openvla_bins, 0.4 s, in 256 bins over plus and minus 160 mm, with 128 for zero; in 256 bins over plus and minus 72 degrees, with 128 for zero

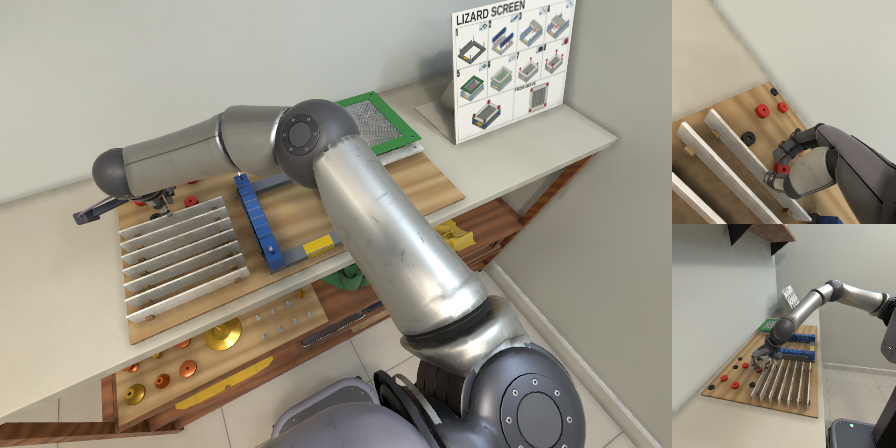R -349 -36 593, 0 57 82, -45 -74 51, 17, tips 13 24 104, 20 54 105, 5 55 105, -8 34 56. Base. Head -27 56. Camera 1414, 0 -56 -83

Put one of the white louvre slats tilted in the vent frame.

128 137 142 128 128 128 56 128 128 128 128 128 128 128 128 128 128 128 128 128 128 128 128 128
